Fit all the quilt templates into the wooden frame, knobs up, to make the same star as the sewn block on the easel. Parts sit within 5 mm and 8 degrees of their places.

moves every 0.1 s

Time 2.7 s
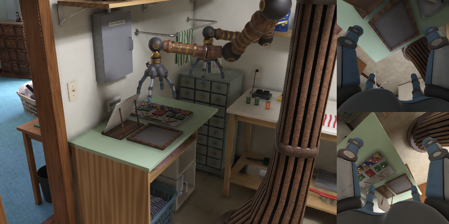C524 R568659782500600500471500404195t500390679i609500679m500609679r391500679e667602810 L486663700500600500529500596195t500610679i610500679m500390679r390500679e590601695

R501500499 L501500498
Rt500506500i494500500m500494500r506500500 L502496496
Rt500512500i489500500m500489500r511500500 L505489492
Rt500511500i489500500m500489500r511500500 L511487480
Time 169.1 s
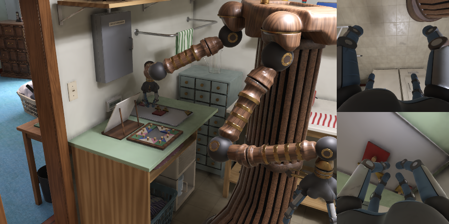C524 R471724813501600499431501573030t500475679i525500679m500525679r475500679e489632714 L637706494500600500477500597195t500610679i610500679m500390679r390500679e558670551

R486500563502522501500e504485566
R486500561502521501500e510486567
R487502554501519501500e516489562
R489505543501515502500e518492553
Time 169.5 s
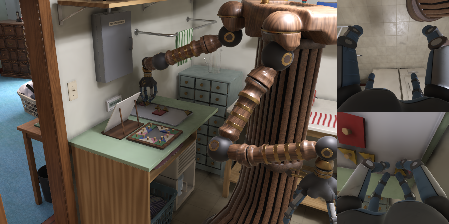C524 R467724837501600499455502589030t500475679i525500679m500525679r475500679e494626744 L637706494500600500477500597195t500610679i610500679m500390679r390500679e558670551

R492506525502509502500
R495506510502504502500
R497504501501501501500
R498501499
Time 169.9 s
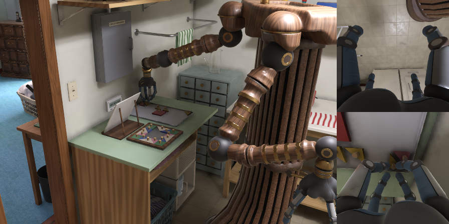C524 R464727847501600500466501594030t500475679i525500679m500525679r475500679e499625754 L637706494500600500477500597195t500610679i610500679m500390679r390500679e558670551

hold
hold
hold
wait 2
R500500498
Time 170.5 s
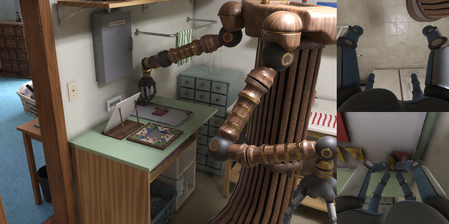C524 R464727847500600500466500594030t500475679i525500679m500525679r475500679e499625754 L637706494500600500477500597195t500610679i610500679m500390679r390500679e558670551

hold
R501500498
hold
hold
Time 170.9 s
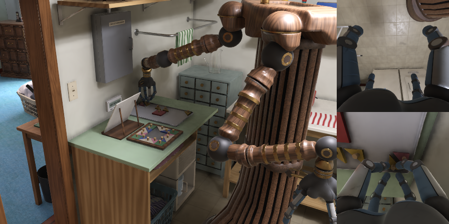C524 R464727846500600500466500594030t500475679i525500679m500525679r475500679e498625753 L637706494500600500477500597195t500610679i610500679m500390679r390500679e558670551

R501507500t500502500i498500500m500497500r502500500
R501514500t500505500i495500500m500494500r505500500
R501514500t500505500m500494499r505500500
R501509500t500505500i495500500m500494499r506500500
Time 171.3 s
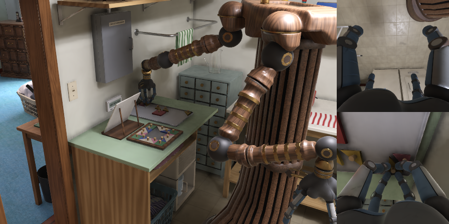C524 R464731846500600500466500594022t500479679i521500679m500521679r479500679e500627755 L637706494500600500477500597195t500610679i610500679m500390679r390500679e558670551

R502505500t500505500i495500500m500494500r506500500
Rt500505500i495500500m500495500r506500500
Rt500505500i494500500m500495500r506500500
Rt500501500i494500500m500499500r506500500
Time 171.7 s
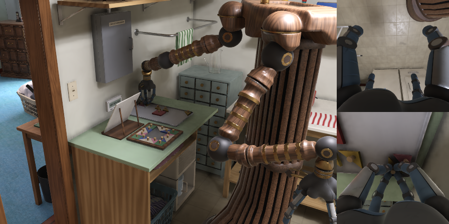C524 R464732846500600500466500594012t500484679i516500680m500516680r485500680e501628755 L637706494500600500477500597195t500610679i610500679m500390679r390500679e558670551

Rt500502499i497500498m500496498r503500498
R500499499t500505497i493500495m500492495r508500495
R501492499t500508495i489500493m500487493r512500492
R501483499t500509495i488500493m500487493r513500492
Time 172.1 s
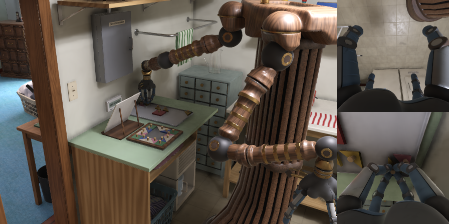C524 R464731846500600500466500594010t500485679i515499679m500515679r486500679e500627754 L637706494500600500477500597195t500610679i610500679m500390679r390500679e558670551

R502476496
R504474489e483489478
R508483473r511500494e480495462
R512494457e481504448
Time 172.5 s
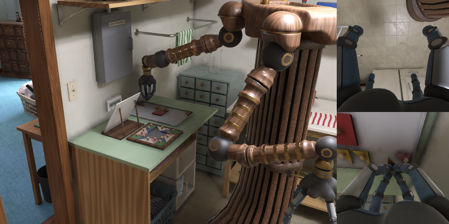C524 R465721840499600500466500594009t500486679i515499679m501514679r486500679e493624744 L637706494500600500477500597195t500610679i610500679m500390679r390500679e558670551

R514500447e484508439
R516501442e488508436
R517502440e493508436
R517501440e497507438
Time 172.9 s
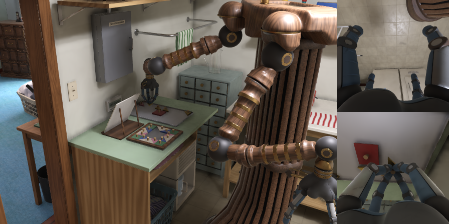C524 R471721816499600501466499594009t500486679i515499679m501514679r486500679e487628716 L637706493500600500477500597195t500610679i610500679m500390679r390500679e558670551

R517501440e500505440
R517502441e503503441
R516502441e507502442
R516501441e510500443
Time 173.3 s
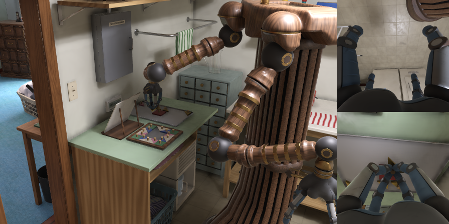C524 R478721790499600501466499594009t500486679i515499679m501514679r486500679e489629689 L637706493500600500477500597195t500610679i610500679m500390679r390500679e558670551

R516501441e512498443
R517502440e515497444
R516502440e518495445
R516501441499499499500i488502494m499488494r511499494e521492446
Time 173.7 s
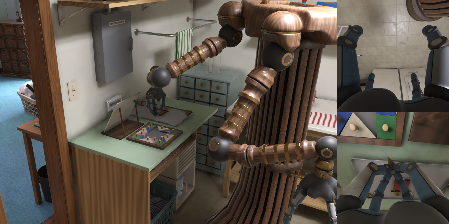C524 R483721767499600501466499594009t500486679i515499679m501514679r486500679e495628663 L637706493500600500477500597195t500610679i610500679m500390679r390500679e558670551

R516502441e524490447
R516502441e526488448
R516501441e528485449
R516501442e531484452
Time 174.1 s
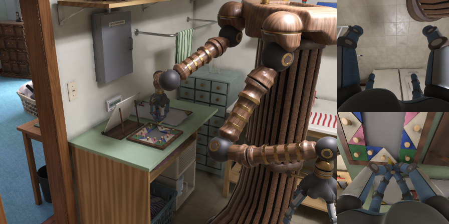C524 R491721738500600501465499594009t500486679i515500679m500514679r486500679e507623639 L637706493500600500477500597195t500610679i610500679m500390679r390500679e558670551

R515502446499500500500e531483457
R513504454
R509505469
R505505484
